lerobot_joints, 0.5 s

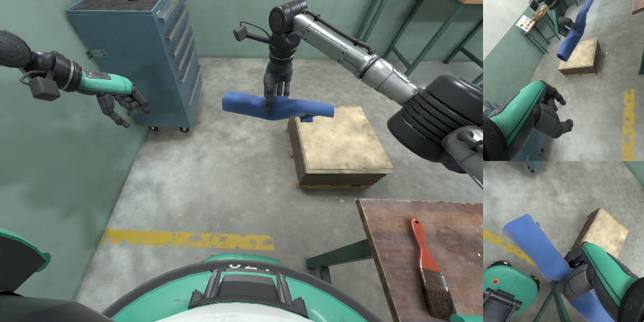R joints 80 14 -70 61 68 -96 44, 552 -47 153, -57 1 -82, 82 -2 -57, 24, tips 21 19 124, 20 61 127, 3 55 126, -12 54 122, -28 51 110. L joints 30 84 -25 114 99 -58 -23, 445 304 193, -1 0 -100, -70 72 0, 20, tips 15 -22 124, 16 -72 125, 6 -43 74, -10 -41 66, -21 -39 60. Torso joints 284. Base. Head 4 52. Camera 111 5 526, 55 4 -84, 6 -100 -1
{"right_j1.pos": 80.4, "right_j2.pos": 13.9, "right_j3.pos": -69.7, "right_j4.pos": 60.7, "right_j5.pos": 67.8, "right_j6.pos": -95.7, "right_j7.pos": 44.1, "right_grip.pos": 25, "right_thumb_x.pos": 21.0, "right_thumb_y.pos": 19.4, "right_thumb_z.pos": 124.5, "right_index_x.pos": 20.2, "right_index_y.pos": 61.5, "right_index_z.pos": 126.7, "right_middle_x.pos": 3.4, "right_middle_y.pos": 55.2, "right_middle_z.pos": 126.2, "right_ring_x.pos": -12.4, "right_ring_y.pos": 54.1, "right_ring_z.pos": 121.6, "right_little_x.pos": -28.5, "right_little_y.pos": 51.5, "right_little_z.pos": 109.5, "left_j1.pos": 30.1, "left_j2.pos": 83.8, "left_j3.pos": -25.0, "left_j4.pos": 114.0, "left_j5.pos": 99.0, "left_j6.pos": -58.2, "left_j7.pos": -22.9, "left_grip.pos": 21, "left_thumb_x.pos": 14.6, "left_thumb_y.pos": -22.1, "left_thumb_z.pos": 123.8, "left_index_x.pos": 15.6, "left_index_y.pos": -71.7, "left_index_z.pos": 125.2, "left_middle_x.pos": 6.0, "left_middle_y.pos": -43.5, "left_middle_z.pos": 74.1, "left_ring_x.pos": -9.9, "left_ring_y.pos": -40.6, "left_ring_z.pos": 66.0, "left_little_x.pos": -21.4, "left_little_y.pos": -39.1, "left_little_z.pos": 59.7, "t1.pos": 284.2, "forward.pos": 0.0, "left.pos": 0.0, "turn_left.pos": 0.0, "pan.pos": 3.7, "tilt.pos": 51.8}

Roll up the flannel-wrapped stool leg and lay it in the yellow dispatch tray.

{"right_j1.pos": 80.5, "right_j2.pos": 13.9, "right_j3.pos": -69.7, "right_j4.pos": 60.6, "right_j5.pos": 67.8, "right_j6.pos": -95.7, "right_j7.pos": 44.0, "right_grip.pos": 10, "right_thumb_x.pos": 18.3, "right_thumb_y.pos": 53.8, "right_thumb_z.pos": 114.2, "right_index_x.pos": 19.8, "right_index_y.pos": 39.7, "right_index_z.pos": 118.7, "right_middle_x.pos": 4.5, "right_middle_y.pos": 45.0, "right_middle_z.pos": 121.5, "right_ring_x.pos": -11.9, "right_ring_y.pos": 50.6, "right_ring_z.pos": 120.2, "right_little_x.pos": -27.4, "right_little_y.pos": 49.5, "right_little_z.pos": 108.8, "left_j1.pos": 30.1, "left_j2.pos": 83.7, "left_j3.pos": -25.0, "left_j4.pos": 114.0, "left_j5.pos": 99.0, "left_j6.pos": -58.3, "left_j7.pos": -22.9, "left_grip.pos": 21, "left_thumb_x.pos": 14.6, "left_thumb_y.pos": -22.2, "left_thumb_z.pos": 123.9, "left_index_x.pos": 15.2, "left_index_y.pos": -71.2, "left_index_z.pos": 125.1, "left_middle_x.pos": 5.9, "left_middle_y.pos": -43.6, "left_middle_z.pos": 74.1, "left_ring_x.pos": -9.9, "left_ring_y.pos": -40.7, "left_ring_z.pos": 66.2, "left_little_x.pos": -20.7, "left_little_y.pos": -39.4, "left_little_z.pos": 58.9, "t1.pos": 284.2, "forward.pos": 21.0, "left.pos": 0.0, "turn_left.pos": -0.1, "pan.pos": 3.6, "tilt.pos": 51.8}
